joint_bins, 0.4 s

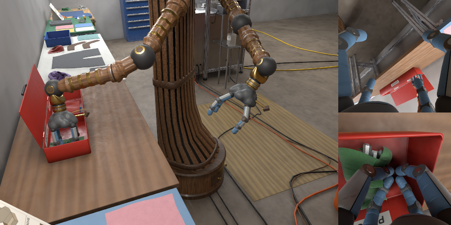R joints 90 56 83 58 -38 -84 -65, -215 -914 878, 24 -22 -94, 2 -97 23, 13, tips 0 -16 178, 17 0 179, 0 17 179, -17 0 179. L joints -49 60 -34 27 65 -75 -169, 407 -547 990, -44 -39 -81, 69 -72 -2, 160, tips 0 89 179, 90 0 179, 0 -90 179, -90 0 179. Torso joints 529. Base. Camera 643 -1505 1599, -41 76 -51, 89 46 -3

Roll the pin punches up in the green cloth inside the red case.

126 127 124 128 122 129 133 28 128 125 128 130 128 128 128 130 128 126 128 128 128 128 128 129 128 128 128 208 128 128 128 128 128 128 128 128 128 128 128 128 128 128 128 128
